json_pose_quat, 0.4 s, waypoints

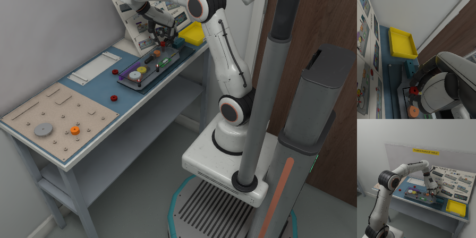R 567 -232 71, 0 1 -100, -62 -78 0, 15, tips 22 49 176, 34 85 178, 8 85 177, -14 57 86, -30 57 77. Base. Camera -232 810 872, 40 -59 -70, -83 -56 0
{"arm": {"position": [0.567, -0.232, 0.071], "rotation": [0.003, -0.944, 0.330, 0.003], "gripper": 0.015, "thumb": [0.022, 0.049, 0.176], "index": [0.034, 0.085, 0.178], "middle": [0.008, 0.085, 0.177], "ring": [-0.014, 0.057, 0.086], "little": [-0.030, 0.057, 0.077]}, "base": [0.000, 0.000, 0.000]}

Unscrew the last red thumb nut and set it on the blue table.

{"arm": {"position": [0.566, -0.232, 0.072], "rotation": [0.002, -1.000, 0.004, 0.000], "gripper": 0.000, "thumb": [0.024, 0.074, 0.167], "index": [0.032, 0.073, 0.173], "middle": [0.008, 0.074, 0.172], "ring": [-0.015, 0.058, 0.081], "little": [-0.030, 0.059, 0.073]}}
